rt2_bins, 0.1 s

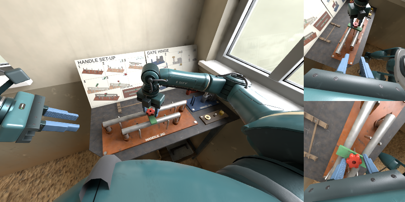R 417 -138 126, 0 0 -100, -75 -66 -1, 52. L 353 127 265, 11 -63 -76, -99 -17 -1, 33. Base. Head -20 45. Camera 106 -28 528, 67 -25 -70, -35 -94 0

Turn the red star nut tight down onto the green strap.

0 128 128 128 128 128 169 135 128 128 128 128 128 128 179 128 128 128 128 128
